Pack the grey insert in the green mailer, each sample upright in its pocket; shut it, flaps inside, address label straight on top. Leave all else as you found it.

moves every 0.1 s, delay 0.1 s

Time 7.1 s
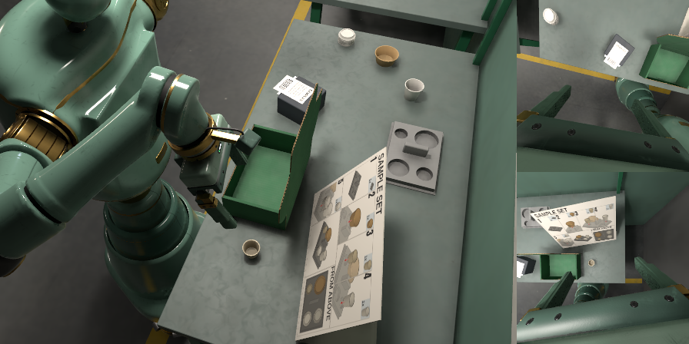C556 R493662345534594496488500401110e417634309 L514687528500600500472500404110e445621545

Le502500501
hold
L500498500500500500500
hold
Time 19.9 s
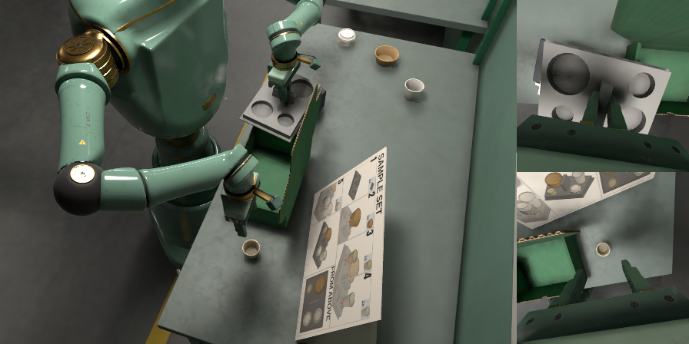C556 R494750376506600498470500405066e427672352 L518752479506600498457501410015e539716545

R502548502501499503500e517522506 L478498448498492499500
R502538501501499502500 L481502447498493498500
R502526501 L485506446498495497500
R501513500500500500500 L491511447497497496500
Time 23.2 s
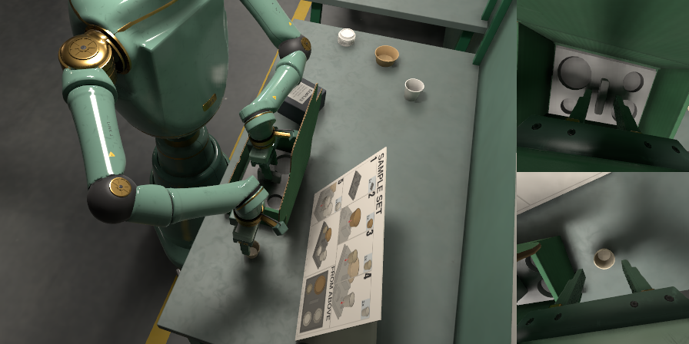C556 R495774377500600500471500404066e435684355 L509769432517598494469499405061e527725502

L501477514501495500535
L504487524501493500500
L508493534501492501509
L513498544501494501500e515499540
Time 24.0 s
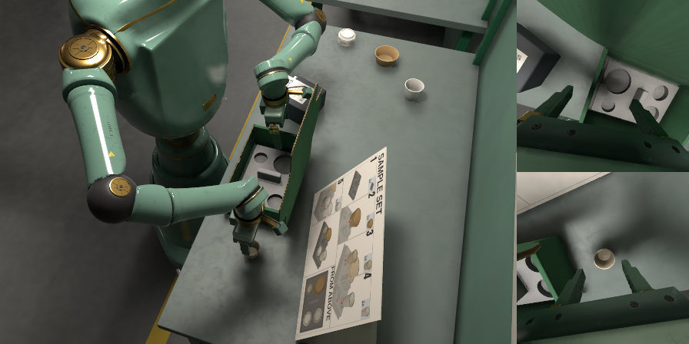C556 R495774377500600500471500404066e435684355 L518763460515599496481499402103e537721525

L524506551501499502500e499491561
L527506550501499502500e496487559
L530505548
L533504545501499501500
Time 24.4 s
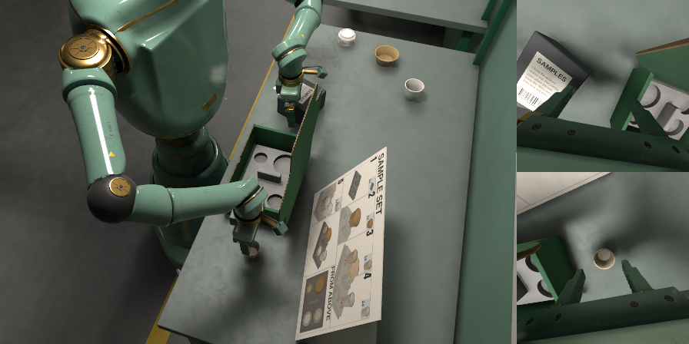C556 R495774377500600500471500404066e435684355 L528766482512599497483499402103e537718551

L535504543
L537504542500498500500
L539504541500498499500
L540504539500498498500
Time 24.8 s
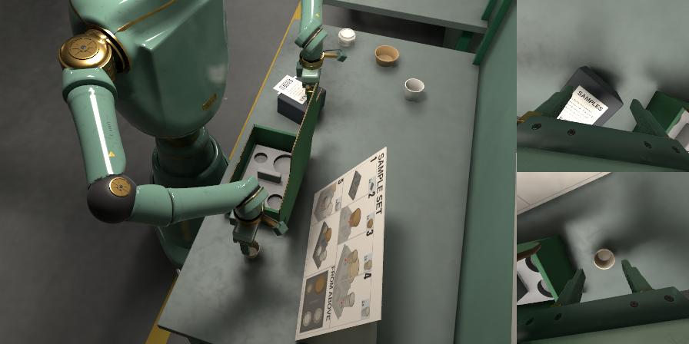C556 R495774377500600500471500404066e435684355 L544767500511599498485499401103e534707571

L540504538500497498500
L542504538
L543503537500498499500
L543503536500498498500
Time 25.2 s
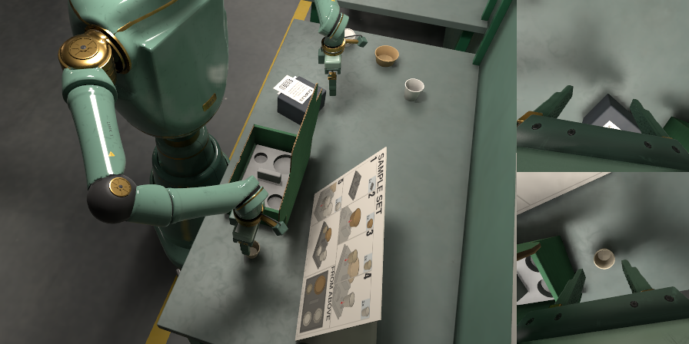C556 R495774377500600500471500404066e435684355 L564769518513599498488499401103e530694583

L543503535500498498500
L543504534500498498500
L543503534500497498500
L543503535
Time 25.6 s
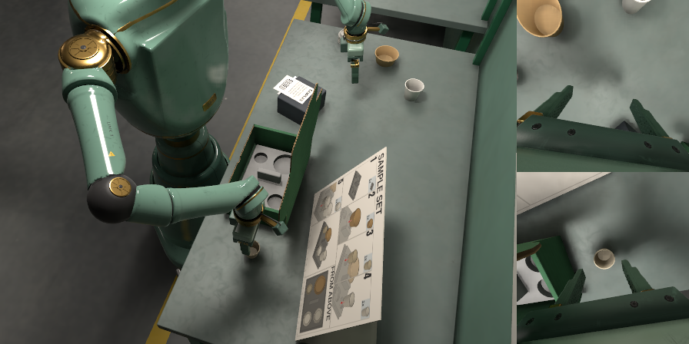C556 R495774377500600500471500404066e435684355 L580771531515599498491499400103e530691585

L543503536501498498500
L542504536501497498500
L540504537500497498500
L538504538500498499500
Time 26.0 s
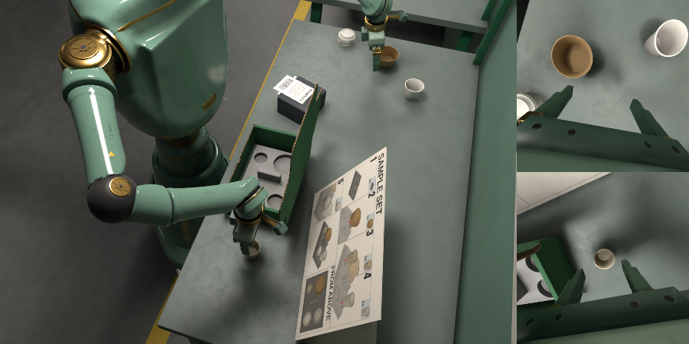C556 R495774377500600500471500404066e435684355 L599772546516599499494500400103e531693583

L534505538501498499500
L524504533
L513503526
L505501515
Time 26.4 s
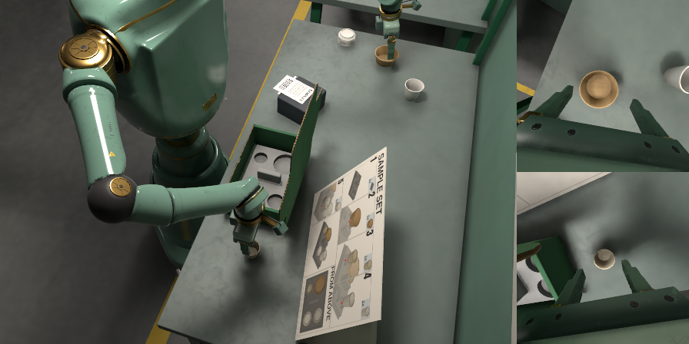C556 R495774377500600500471500404066e435684355 L611774562517599499497500400103e534698577

hold
hold
hold
L500508497
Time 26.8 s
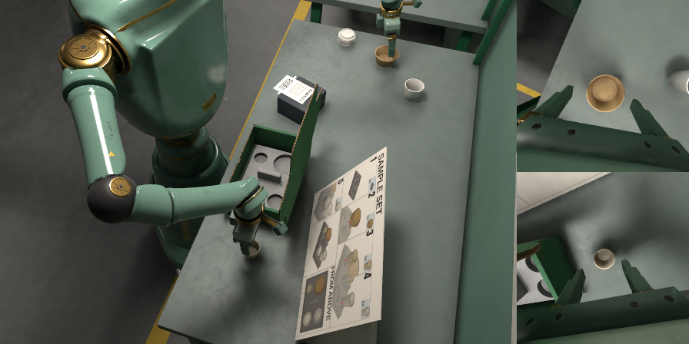C556 R495774377500600500471500404066e435684355 L612774564518598499497500400103e535698576

L501516495
L501521495
L500521497
L500519499
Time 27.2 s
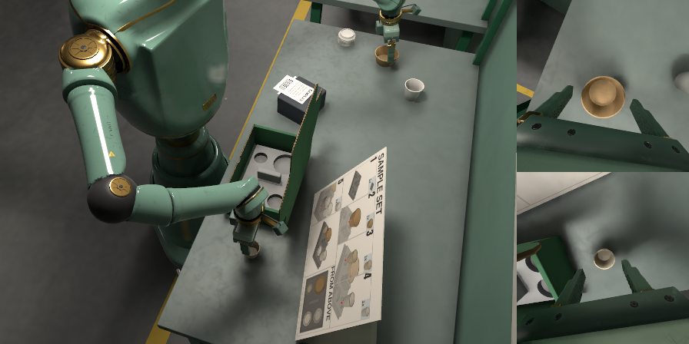C556 R495774377500600500471500404066e435684355 L613781562517598499497500400103e535702573

L499515500
L499508500
hold
L500500500
